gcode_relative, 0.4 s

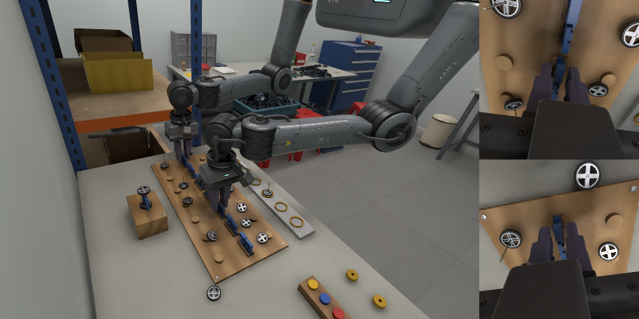R 450 -235 33, 0 1 -100, -100 1 0, 20. L 451 21 31, 0 0 -100, -100 0 0, 20. Base. Camera 702 441 481, -49 -69 -53, -84 53 9

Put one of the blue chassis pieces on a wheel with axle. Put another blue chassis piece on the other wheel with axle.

T1 G91 G1 X0.0 Y0.0 Z0.0 A0.0 B0.0 C0.0 S9.6
T2 G91 G1 X0.0 Y0.0 Z0.0 A0.0 B0.0 C0.0 S9.1
